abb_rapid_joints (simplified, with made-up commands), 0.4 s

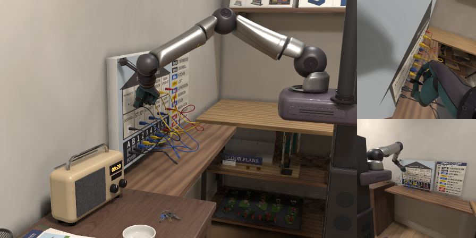R joints -4 66 45 65 96 -86 -22, 682 140 287, 38 -2 -92, -4 -100 1, 1, tips 18 34 106, 20 55 108, 6 46 61, -10 43 55, -22 42 50. Torso joints 864. Base. Camera 32 1565 624, 31 -92 -24, -95 -32 1
MoveAbsJ [-3.6,66.1,44.6,65.5,96.0,-86.3,-21.7], v10, fine, tool0;
g_MoveTo 1.2;
Set_thumb [17.8,34.1,106.4];
Set_index [19.8,54.9,108.4];
Set_middle [6.5,45.7,61.4];
Set_ring [-10.3,43.4,55.4];
Set_little [-22.3,41.9,50.3];
Set_torso [864.5];
Set_base [0.0,0.0,0.0];

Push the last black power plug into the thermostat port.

MoveAbsJ [-3.8,66.4,44.3,64.8,95.8,-86.2,-20.9], v10, fine, tool0;
g_MoveTo 0.0;
Set_thumb [17.4,40.4,102.1];
Set_index [20.9,44.7,102.2];
Set_middle [6.7,44.7,62.4];
Set_ring [-10.6,43.0,55.1];
Set_little [-21.7,42.3,49.8];
Set_base [0.2,0.0,0.0];
